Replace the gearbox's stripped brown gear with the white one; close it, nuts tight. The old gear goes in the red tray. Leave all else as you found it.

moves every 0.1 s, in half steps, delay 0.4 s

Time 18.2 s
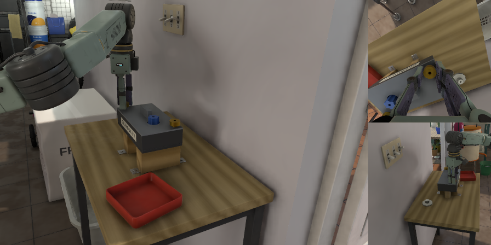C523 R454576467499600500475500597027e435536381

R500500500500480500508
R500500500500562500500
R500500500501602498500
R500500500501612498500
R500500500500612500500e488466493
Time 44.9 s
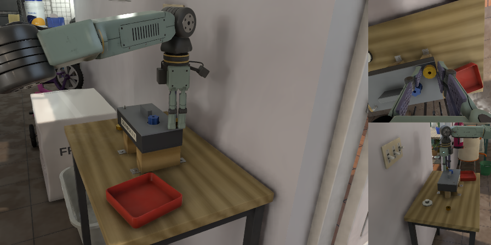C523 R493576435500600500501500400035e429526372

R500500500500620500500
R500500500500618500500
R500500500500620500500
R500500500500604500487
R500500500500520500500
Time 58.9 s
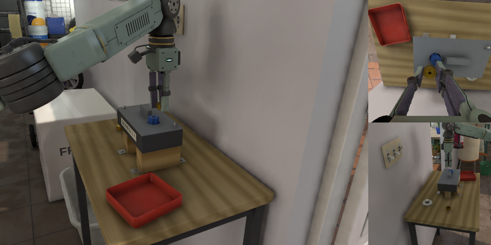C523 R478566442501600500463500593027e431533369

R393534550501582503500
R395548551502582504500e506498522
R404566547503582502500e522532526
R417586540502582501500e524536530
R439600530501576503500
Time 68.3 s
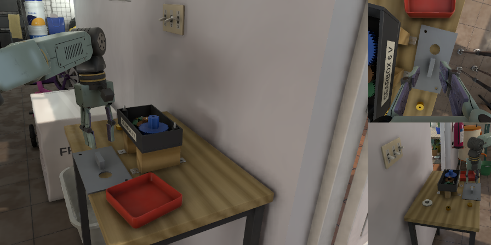C523 R445585430512599489432500427046e420530349

R563470520493436468500
R569476521496436468500
R570482522500438468500
R570492522502444471500
R565500519505452475500
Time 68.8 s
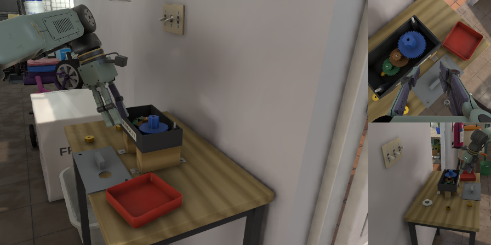C523 R458573434541591492480500402046e419526350

R543518513506470485500
R519534506503488495500
R505538503
R502532501503500499476
R500518500
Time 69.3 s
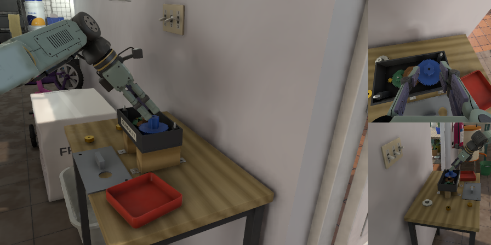C523 R476571440560577520531500405046e417538341

R498506499500500500500
hold
hold
hold
hold
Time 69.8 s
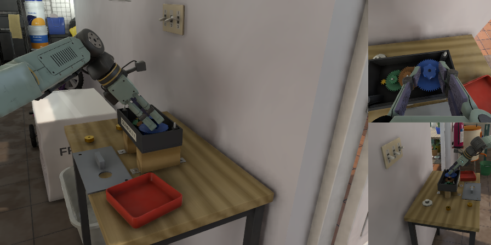C523 R477578440561577521533500405033e418541340

R500500500500500500494
hold
hold
hold
hold
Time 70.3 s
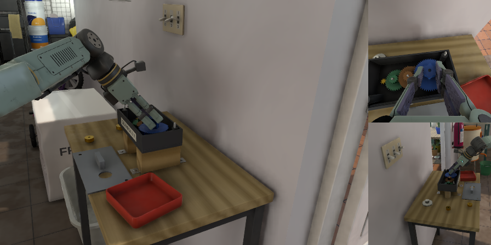C523 R477578440561577521533500405027e418541340

R500488500
R501472498
R504458498
R509452492500502500500
R534452473500506500500
R562458452500508500500
R582480434500510500500
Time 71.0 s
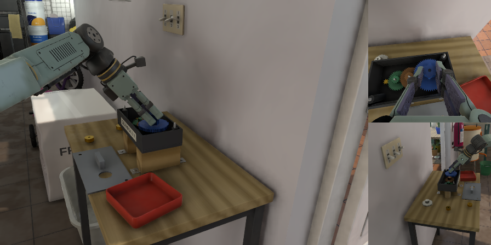C523 R477572440561577521533500405027e417539340

R592504428501514498500
R595526426501514498500
R590542427498514499500
R579566435498516499500
R566588445499516497500
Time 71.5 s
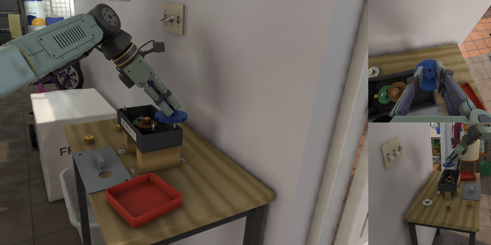C523 R494565426562577516524500403027e416539338

R547606462501514498500
R529610477501512498500
R513598489
R503572499500504500500
R499544502500502500500
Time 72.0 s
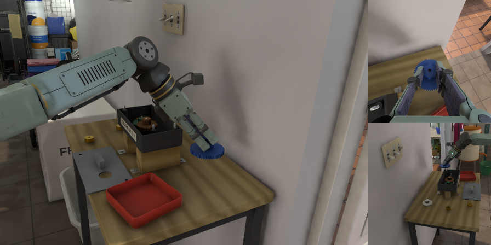C523 R514584410563577507511500401027e418550337

R499522502
R498510499
hold
hold
R500500500500500500519
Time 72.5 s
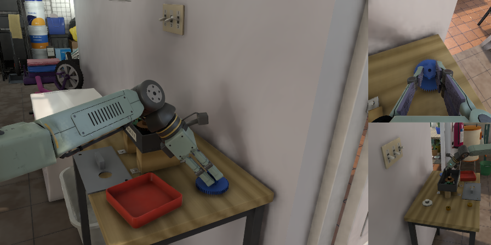C523 R516601409564577505508500400027e418558337

hold
hold
hold
hold
hold
hold
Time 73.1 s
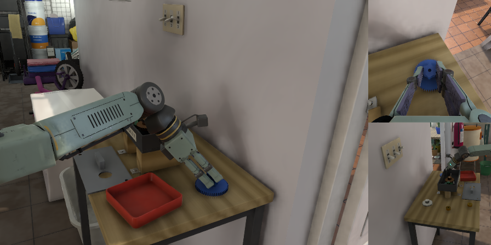C523 R516602409564577505508500400031e418558337

hold
R500488500
R500476500500500500491
R500466500
R499458502
R496444507500498500500
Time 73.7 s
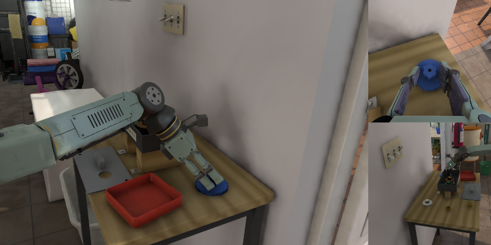C523 R516601409564576505508500400046e418558337

R488430514500494500500
R469422531500490500500
R450420547500484500500
R434434564499482502500
R426448573499482502500
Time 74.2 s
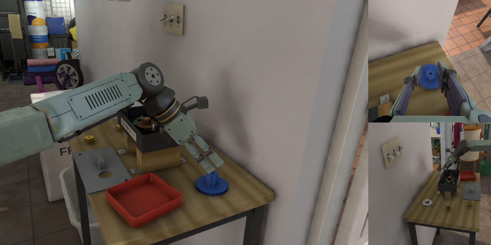C523 R515587410564576506510500400037e418551337

R419462581500482500500
R417472581500482500500
R417480581500482500500
R416488583502482501500
R420504579502484501500
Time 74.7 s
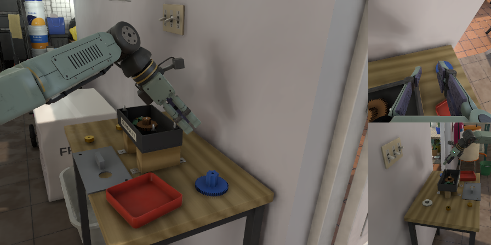C523 R496570427562576516525500403037e417542339

R430520570499486502500
R452536548499490502500
R475542523
R492540507502498501500
R499532502
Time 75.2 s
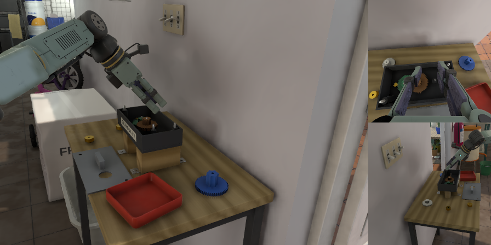C523 R475569449559576525539499408037e421538346

R500526500
R500522500500500500482
R500514500
hold
hold
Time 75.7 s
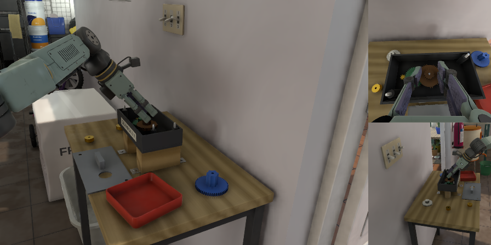C523 R472578452558577527541500409037e423541347

hold
hold
R500498500500500500494
hold
R500500500
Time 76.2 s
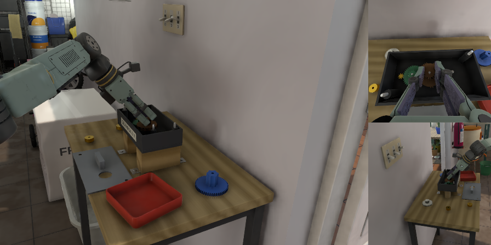C523 R471581452558577527542500409023e423543346

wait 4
R501488498
R501474498
R500462500
R500458496
R503458479500502500500
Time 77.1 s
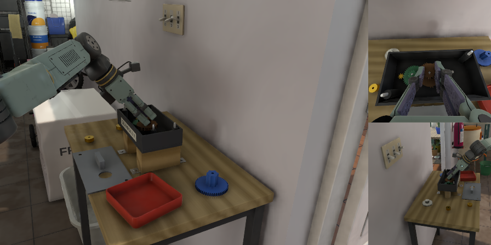C523 R471580452558577527542500409023e423542346

R505460455500506500500
R507472423500514500500
R509488395500520500500
R511500380500524500500
R511508380500526500500
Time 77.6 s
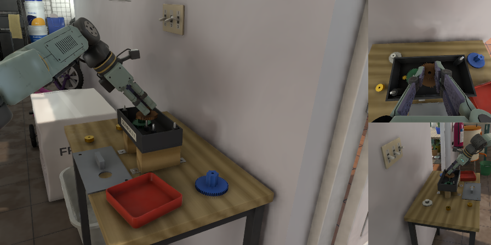C523 R472571450559577526541500409023e421539346

R511518380499526502500
R511530380499524502500
R510548386498526499500
R508564401498526499500
R507582428499522502500
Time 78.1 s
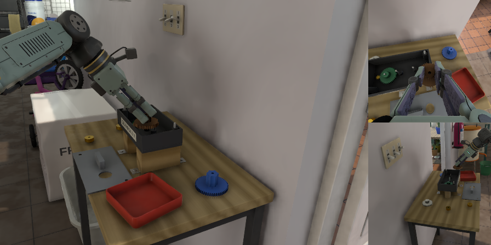C523 R475568419563576514521501402023e403542326

R504592452499518502500
R502580476500512500500
R500560493
R498546499
R500536500
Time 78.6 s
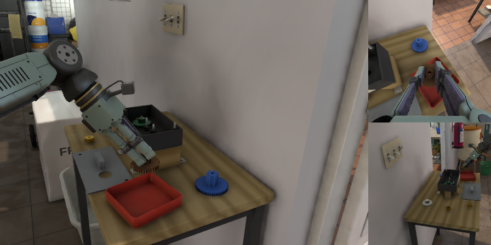C523 R477585393564577500499500400023e391553316

R500524500
R499514502
hold
hold
R500500500
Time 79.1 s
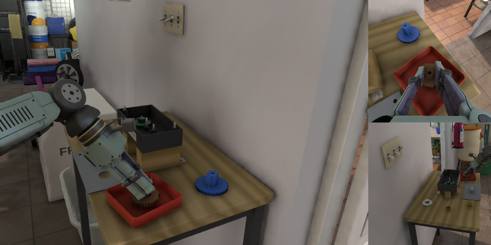C523 R477600390564577497496500400023e391559315

hold
R500500500500500500517
hold
hold
hold
hold
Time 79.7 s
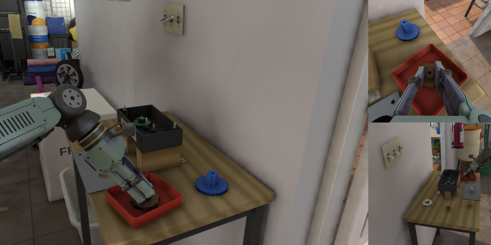C523 R477601391564577497496500400023e391560315

hold
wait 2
R500488500
R500474500500500500503
R500460500500500500503
R501446505
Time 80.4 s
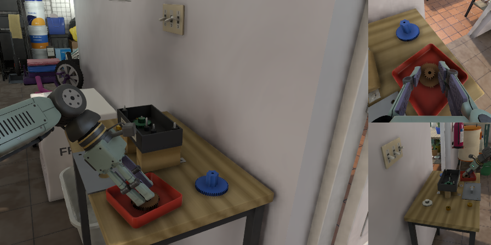C523 R477601391564577497496500400040e391560315

R501424519498496499500
R500410537500492500500
R501416563500490500500
R503430587500488500500
R502452605500488500500
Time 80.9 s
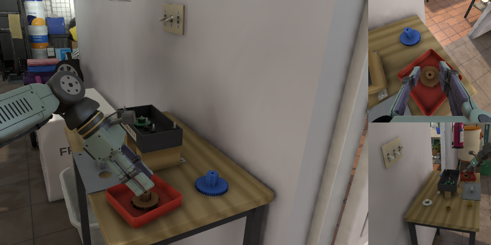C523 R477590392564577498496500400043e392553317

R501468616500488500500
R501482620500486500500
R501494618500486500500
R502498617501488498500
R502500618501488498500
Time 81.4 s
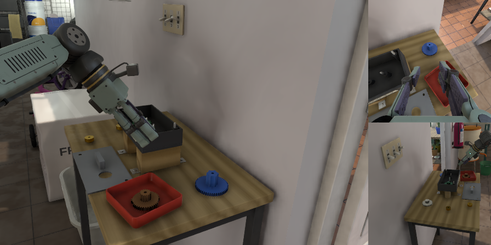C523 R477571413564577504506500400043e408541330

R500500617501486498500
R501500620500486500500
R500500617500486500500
R500502617503486499500
R501510616503486499500
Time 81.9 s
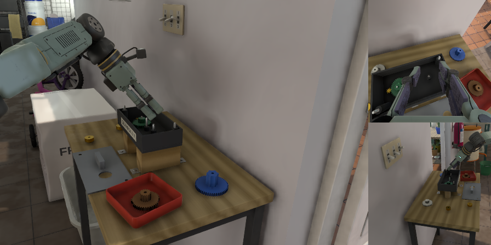C523 R478570446563577511518500402043e425535354

R502518614501488498500
R502536609501488498500
R502554602500486500500
R502574577500488500500
R502582549501492498500
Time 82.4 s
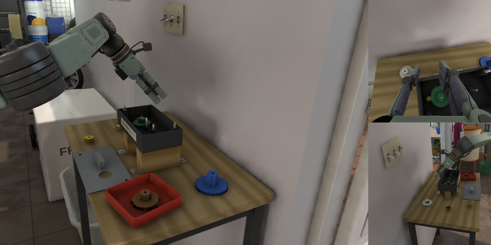C523 R478571479561577519531500405043e435535380

R500568523
R501552505
R501536498
R501524498
R500512500
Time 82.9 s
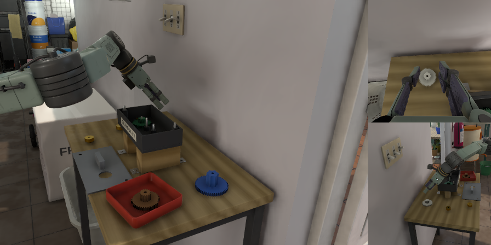C523 R478588501559577525539499408043e439544396

hold
hold
hold
R500508500
R500516500
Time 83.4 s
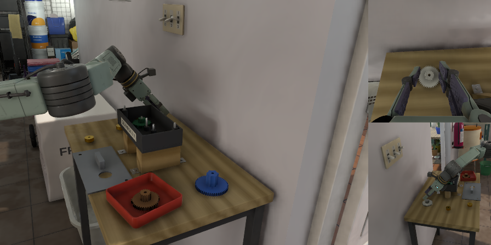C523 R478595501559577525539500408043e439546395

R500522500
R500524500
R500520500
R500516500
R500510500
hold
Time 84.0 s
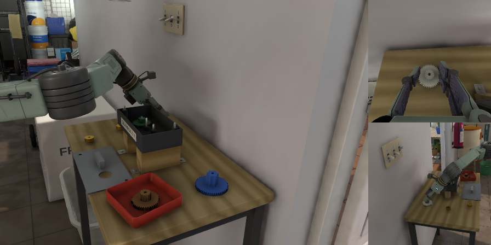C523 R478599501559577525539500408043e440549395

hold
R500500500500500500475
hold
hold
hold
hold
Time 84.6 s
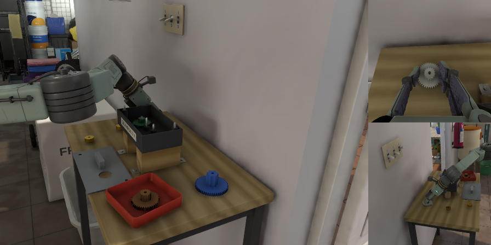C523 R478602501559577525539500408043e440550395

hold
hold
hold
R500500500500500500495
hold
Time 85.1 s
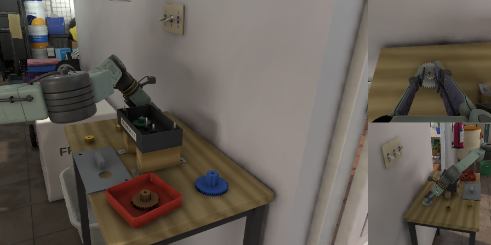C523 R478602501559577525539500408022e440550395

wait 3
R500486500
R499468497
R500438496
R500414493
R497396482500498500500
R496392468
R493400443
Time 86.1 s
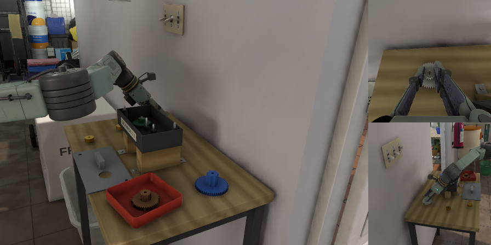C523 R478595501559576525539500408022e439547395

R489418422
R488448401500498500500
R487478389
R488500385
R486512384499500502500
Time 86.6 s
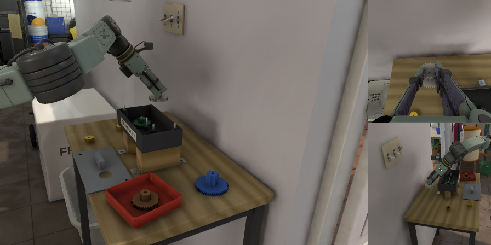C523 R476568488559576526540500409022e435534383

R488518401499498502500
R491524419
R494528450
R498526480
R500516496
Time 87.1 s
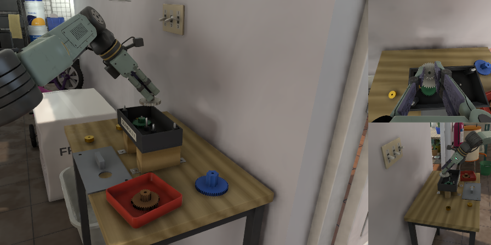C523 R472567458559576527542500409022e426537354

hold
hold
hold
R500502500
R500506500
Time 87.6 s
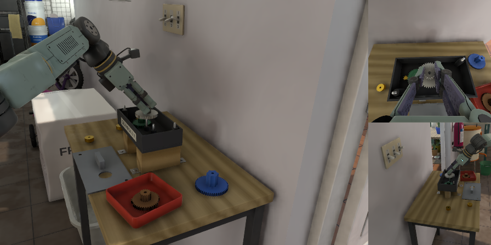C523 R471572452558576527542500409022e423541347

R500510500
R500512500
R500510500
R500510500
R500512500
R500512500
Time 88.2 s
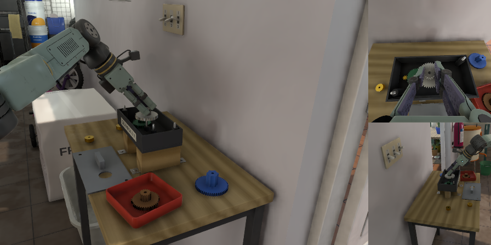C523 R471574452558577527542500409022e423542347

R500510500
R500510500
R500510500
R500510500
R500510500
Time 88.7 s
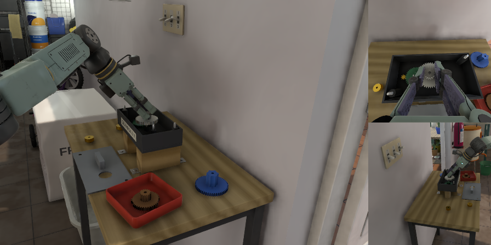C523 R472577452558577527542500409022e423543347

R500510500
R500510500
R500510500
R500506500
hold
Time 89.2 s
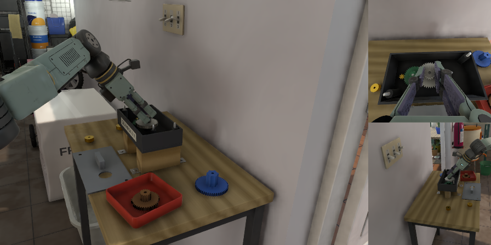C523 R472579452558577527542500409022e424544346

hold
R500502500500500500514
hold
hold
hold
hold
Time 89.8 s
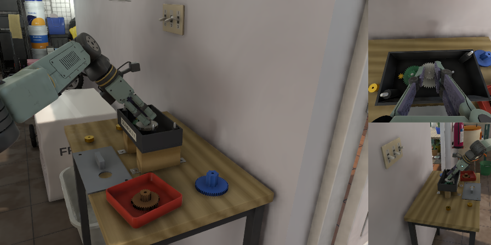C523 R472581452559576527542500409022e424545346

hold
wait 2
R500488500
R501472498500500500510
R503458495
R510452490500502500500
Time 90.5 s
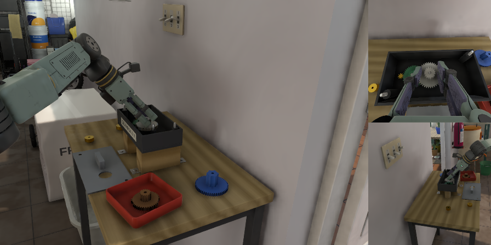C523 R471581452559576527542500409036e424545346

R536456465500508500500
R564464440500514500500
R581482422500518500500
R588502414500520500500
R589516413500520500500
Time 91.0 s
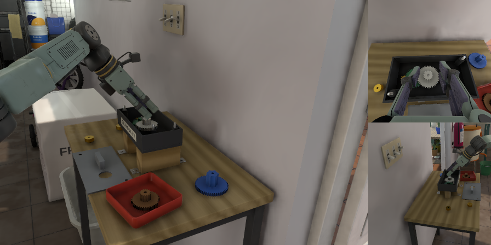C523 R473571450559576526541500409046e422541345

R588522414500520500500
R588532414500520500500
R583544419500520500500
R572560431499520497500
R557572445499516497500
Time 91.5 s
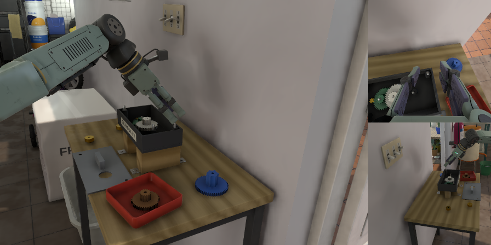C523 R496570428562577516525500403046e418544339

R532566468501510498500
R514554487
R503536499
R499526502498500499500
R499512502
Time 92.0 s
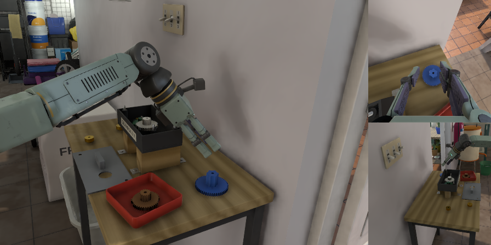C523 R515585409564577506508500400046e418553337

hold
hold
R500512500
R500522500
R500530500
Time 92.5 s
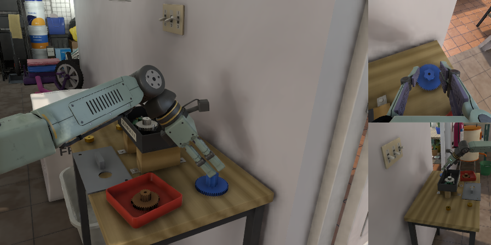C523 R516592408564576505507500400046e419556337

R500530500
R500530500
R498526499e500502500
R500514500e500500500
R500502500
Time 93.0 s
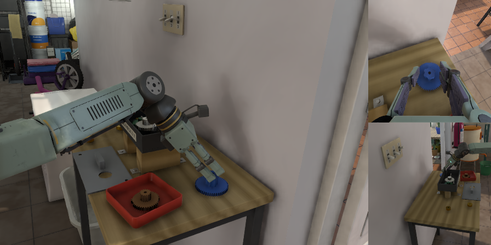C523 R516597409564576505507500400046e418559337

hold
R500500500500500500475
R500500500
hold
hold
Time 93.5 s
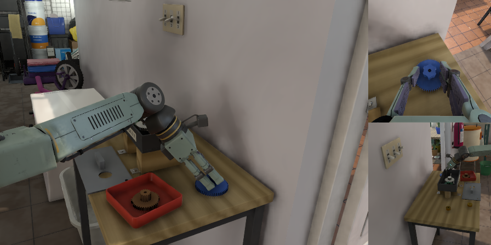C523 R516602408564576505507500400046e418560337

hold
hold
hold
R500500500500500500493
R500500500500500500504
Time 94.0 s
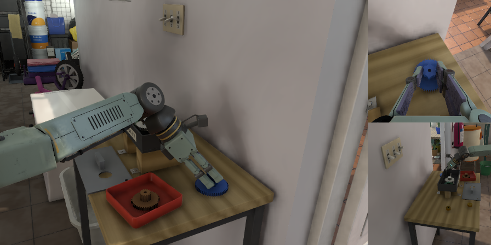C523 R516602408564576505507500400027e418560337

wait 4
R500486500
R500468500
R496440502500496500500
R492416507500494500500
R480398514500492500500
R470396524500490500500
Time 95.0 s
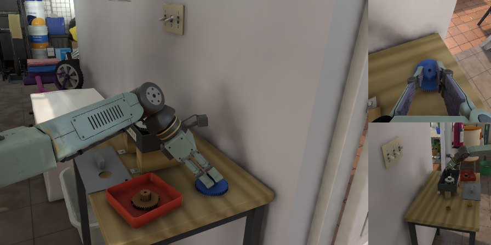C523 R516600408564576505507500400027e418558337

R453406538500488500500
R438420552500488500500
R422444564500488500500
R414470570500488500500
R410488573500488500500
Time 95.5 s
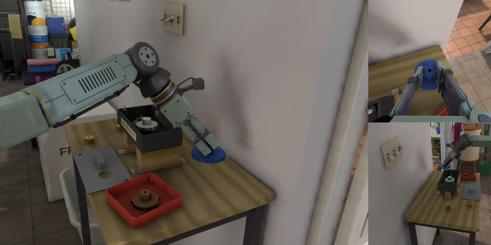C523 R511575413564576510515500401027e417546337

R409500575501488503500
R422516564501492503500
R439530550500494500500
R464534530500496500500
R488528509
